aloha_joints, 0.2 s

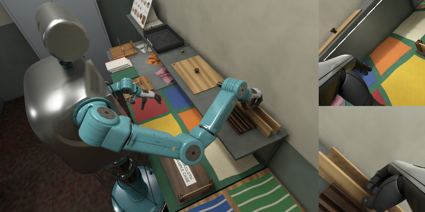R joints 48 26 -24 79 21 -75 24, 629 -307 396, 12 -2 -99, 98 -14 12, 16, tips 15 31 124, 21 62 125, 4 62 125. L joints -11 14 -28 127 -8 -75 22, 322 124 224, 0 0 -100, -99 17 0, 96, tips 15 12 123, 21 -106 124, 4 -106 125. Torso joints 527. Base. Camera 58 -636 1064, 26 63 -73, 86 -50 -12
[-0.193, 0.241, -0.486, 2.212, -0.132, -1.309, 0.390, 1.00, 0.015, 0.012, 0.123, 0.021, -0.106, 0.124, 0.004, -0.106, 0.125, 0.838, 0.462, -0.415, 1.381, 0.370, -1.305, 0.417, 0.17, 0.015, 0.031, 0.124, 0.021, 0.062, 0.125, 0.004, 0.062, 0.125, 0.527, 0.000, 0.000, 0.000]

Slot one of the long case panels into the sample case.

[-0.193, 0.241, -0.486, 2.212, -0.132, -1.308, 0.390, 1.00, 0.015, 0.012, 0.123, 0.021, -0.106, 0.124, 0.004, -0.106, 0.125, 0.816, 0.460, -0.417, 1.371, 0.360, -1.273, 0.420, 0.17, 0.015, 0.031, 0.124, 0.021, 0.062, 0.125, 0.004, 0.062, 0.125, 0.527, 0.000, 0.000, 0.000]
